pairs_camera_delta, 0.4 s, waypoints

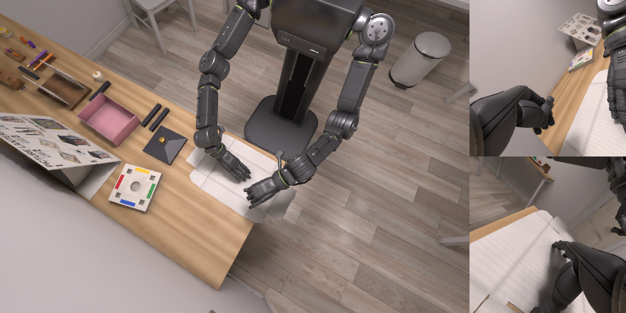R -7 42 995, 4 39 92, 83 51 -25, 81, tips 14 -32 88, 25 110 91, 8 122 92, -13 112 91, -29 99 77. L 59 134 830, -29 49 82, 85 -26 46, 0, tips 35 -60 85, 16 -31 92, 4 -32 90, -8 -31 88, -23 -70 92. Base. Camera 1734, -2 -38 -93

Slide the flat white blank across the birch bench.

R: position x=+0 y=+2 z=+7 rotation rx=+0.4 ry=+0.0 rz=+0.5 thumb thumb_x=-1 thumb_y=+1 thumb_z=+1 index index_x=-15 index_y=-6 index_z=+4 middle middle_x=-14 middle_y=-2 middle_z=+0 ring ring_x=-1 ring_y=+0 ring_z=-2 little little_x=+0 little_y=+0 little_z=+0 | L: position x=+1 y=-1 z=-1 rotation rx=-0.1 ry=-0.1 rz=+0.0 thumb thumb_x=-1 thumb_y=+0 thumb_z=+0 index index_x=+0 index_y=+0 index_z=+0 middle middle_x=+0 middle_y=+0 middle_z=-1 ring ring_x=+0 ring_y=+0 ring_z=+0 little little_x=+0 little_y=+0 little_z=+0
